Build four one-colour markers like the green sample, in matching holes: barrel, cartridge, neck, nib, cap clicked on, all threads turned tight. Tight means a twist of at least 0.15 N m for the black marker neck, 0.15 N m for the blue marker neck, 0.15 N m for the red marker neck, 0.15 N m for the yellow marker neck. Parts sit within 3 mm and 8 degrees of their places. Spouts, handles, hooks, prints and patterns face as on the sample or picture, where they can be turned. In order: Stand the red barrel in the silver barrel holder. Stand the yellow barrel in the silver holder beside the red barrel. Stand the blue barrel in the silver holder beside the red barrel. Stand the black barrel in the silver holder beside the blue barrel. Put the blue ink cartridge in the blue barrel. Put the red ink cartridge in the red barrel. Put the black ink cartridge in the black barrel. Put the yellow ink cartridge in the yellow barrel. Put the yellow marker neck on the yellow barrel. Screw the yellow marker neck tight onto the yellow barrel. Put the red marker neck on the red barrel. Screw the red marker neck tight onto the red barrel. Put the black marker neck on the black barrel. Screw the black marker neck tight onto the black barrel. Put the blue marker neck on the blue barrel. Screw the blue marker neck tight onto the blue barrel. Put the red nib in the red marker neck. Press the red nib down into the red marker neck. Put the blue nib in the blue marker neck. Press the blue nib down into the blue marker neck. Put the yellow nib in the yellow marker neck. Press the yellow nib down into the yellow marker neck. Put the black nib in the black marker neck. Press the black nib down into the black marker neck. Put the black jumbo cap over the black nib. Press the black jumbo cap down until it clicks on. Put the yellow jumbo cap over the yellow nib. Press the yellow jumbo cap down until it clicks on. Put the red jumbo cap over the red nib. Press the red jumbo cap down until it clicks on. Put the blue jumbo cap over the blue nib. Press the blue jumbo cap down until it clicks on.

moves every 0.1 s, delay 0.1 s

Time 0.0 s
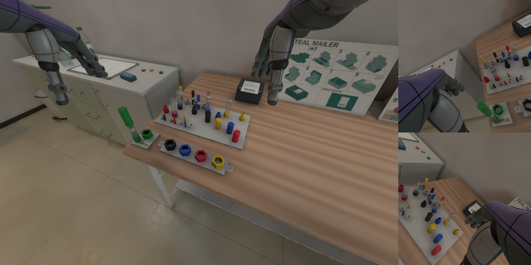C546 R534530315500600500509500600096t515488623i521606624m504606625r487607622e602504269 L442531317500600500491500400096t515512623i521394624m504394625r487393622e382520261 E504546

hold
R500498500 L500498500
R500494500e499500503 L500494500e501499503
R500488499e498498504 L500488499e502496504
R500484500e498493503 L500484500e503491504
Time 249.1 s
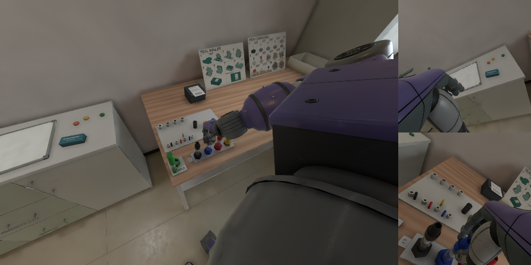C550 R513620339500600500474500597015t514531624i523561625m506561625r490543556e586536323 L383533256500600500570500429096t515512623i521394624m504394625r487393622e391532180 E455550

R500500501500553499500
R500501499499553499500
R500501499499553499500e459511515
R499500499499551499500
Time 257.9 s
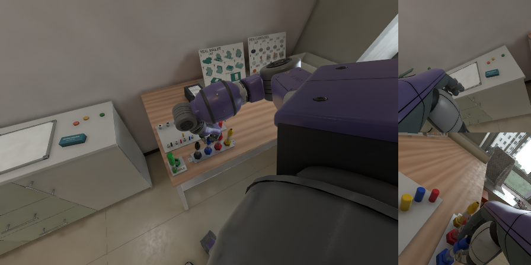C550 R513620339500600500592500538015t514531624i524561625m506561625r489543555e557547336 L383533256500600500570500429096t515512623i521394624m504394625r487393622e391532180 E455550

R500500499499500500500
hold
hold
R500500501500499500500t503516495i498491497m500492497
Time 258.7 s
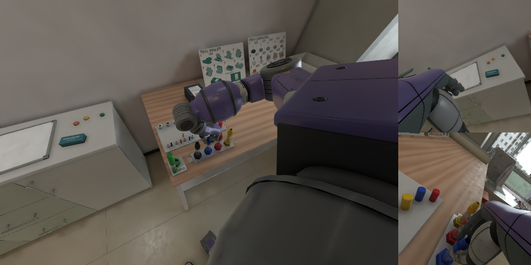C550 R513620339500600500591500541018t515529624i524562626m506562626r489543555e558547336 L383533256500600500570500429096t515512623i521394624m504394625r487393622e391532180 E455550

R500500500500456500500t500498500i500502500m500502500
R500500500500449501500t500495500i500507500m500506500r500499502
R501500499500447501500t500494500m500507500r500499505
R501500499500447500500t500497500i499504500m500505500
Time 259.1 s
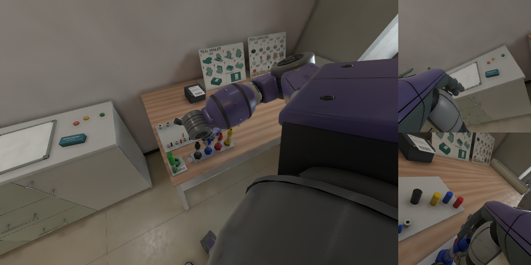C550 R513620339500600500554500584024t515527624i524566626m506565626r489543556e566543334 L383533256500600500570500429096t515512623i521394624m504394625r487393622e391532180 E455550

R500500500500448500500m500502500r501499505
R500500500500447500500t500501500r501499505
R500500500500448501500r501499505
R501501500499449501500r500499504
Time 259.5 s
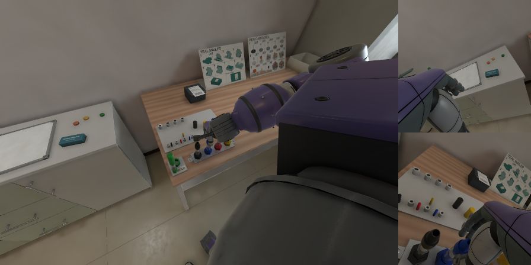C550 R512620339501600500476500597032t515523624i524570626m506570626r490541562e585536324 L383533256500600500570500429096t515512623i521394624m504394625r487393622e391532180 E455550

R501500500499451501500
R501499501500460501500
R501499502500471501500
R500500502499476501500
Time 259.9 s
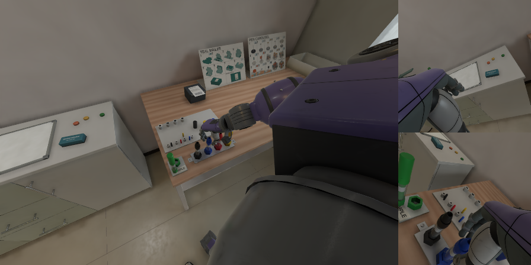C550 R513620339501600500419501559031t515524624i523570626m506570626r490540566e594530316 L383533256500600500570500429096t515512623i521394624m504394625r487393622e391532180 E455550

R500500501499478501500
R500500501500478500500
R500500501501478500500
R500500500500478500500
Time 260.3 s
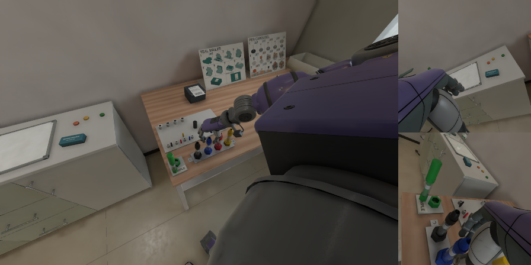C550 R513620339500600500404501528031t515524624i523570626m506570626r490540566e594528316 L383533256500600500570500429096t515512623i521394624m504394625r487393622e391532180 E455550

R500500500500478500500
R499500500500479500500
R499500500500474500500
R500500500500464500500
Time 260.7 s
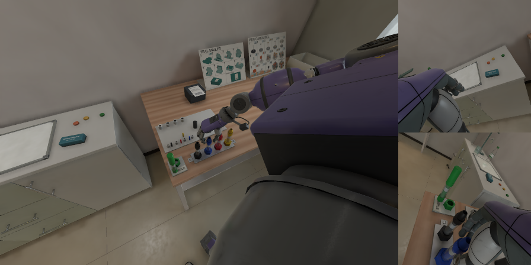C550 R513620339501600500400501496031t515524624i523570626m506570626r490540566e592530318 L383533256500600500570500429096t515512623i521394624m504394625r487393622e391532180 E455550

R499500499499455500500
R499499500499450500500
R500500500500448500500e469516521
R500500500500447500500
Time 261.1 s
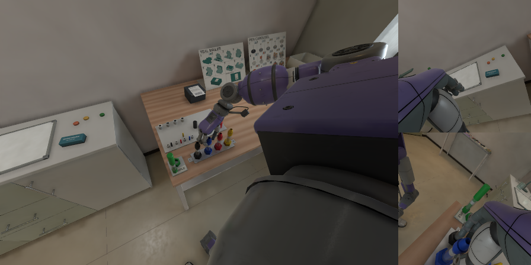C550 R513620339500600500422500437031t515524624i523570626m506570626r490540566e584536324 L383533256500600500570500429096t515512623i521394624m504394625r487393622e391532180 E455550

R500500501501448500500
R500501500501448499500
R500501500501448499500e465508514
R500500500500448499500
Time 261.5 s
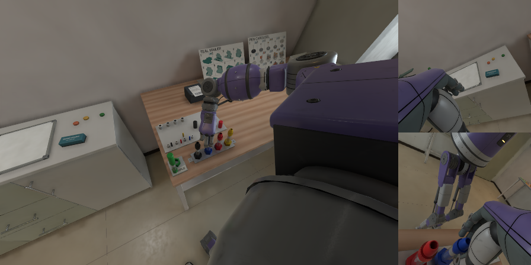C550 R513619339499600500492500400031t515524624i523570626m506570626r490540566e569542332 L384533255500600500570500429096t515512623i521394624m504394625r487393622e391532180 E455550

R500500501501450499500
R500501501501462499500
R500501500501475499500
R500500500500487500500
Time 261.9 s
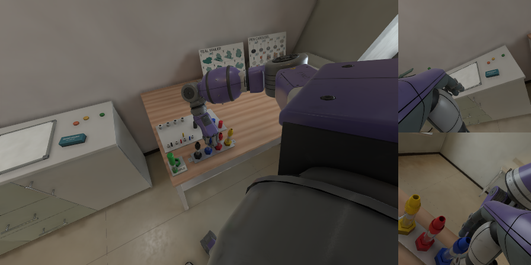C550 R513620339500600500558500419031t515524624i523570626m506570626r490540566e558544336 L384533256500600500570500429096t515512623i521394624m504394625r487393622e391532180 E455550

R500500500500496500500
hold
hold
R501500500500501500500t500503500i500495500m500496500
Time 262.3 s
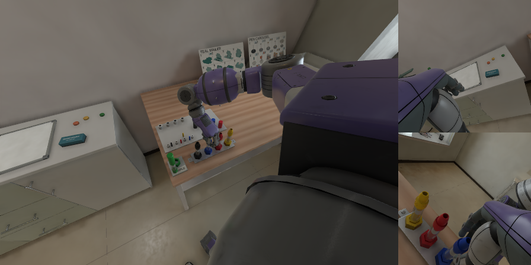C550 R513620339500600500567500426031t515524624i523570626m506570626r490540566e557545337 L384533256500600500570500429096t515512623i521394624m504394625r487393622e391532180 E455550

R501500500500502500500t500505500i500493500m500494500
R500500500501505500500t500505500i500493500
R500500500501511500500t500504500i500493500m500494500
R500501500500528500500t500504500i500493500m500494500e511496497
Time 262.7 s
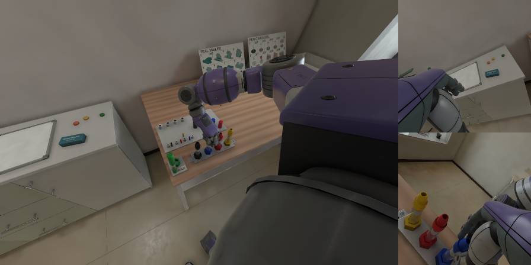C550 R513620339500600500564500423021t515528624i524564626m506565626r490540566e557545336 L384533256500600500570500429096t515512623i521394624m504394625r487393622e391532180 E455550

R500501500500546500500t500499500i500498499m500494500
R501500500500553500500t501506498i499495498m500497498
R501501500500555501500t502520494i498490496m500493496r500500497
R500501500500554501500t504532488i498485495m500489494
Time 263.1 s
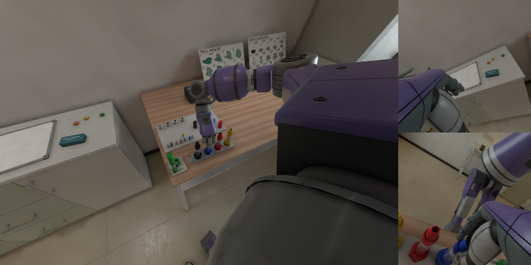C550 R513620339501600501520500402019t514527625i524560626m506561626r490540566e565543334 L383533256500600500570500429096t515512623i521394624m504394625r487393622e391532180 E455550

R500500500500555501500t505533486i497483493m499486493r500500497
R500500500500555501500m499485493r500500497
R500500501500553501500t505531487i496483493r500500497
R500499501500546501500r500500497
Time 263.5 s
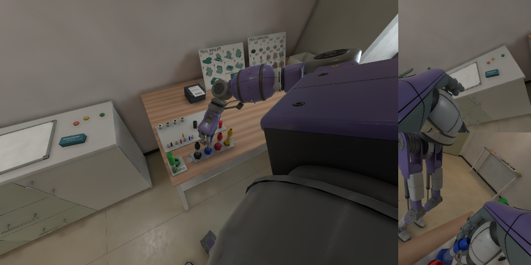C550 R513620339501600500433501426015t514531624i524560626m506561625r490540563e581538326 L383533256500600500570500429096t515512623i521394624m504394625r487393622e391532180 E455550

R500500500500538501500i497482493r500500497
R501500500501535500500
R501500500501533500500t505531487r500501497
R500500499500529501500
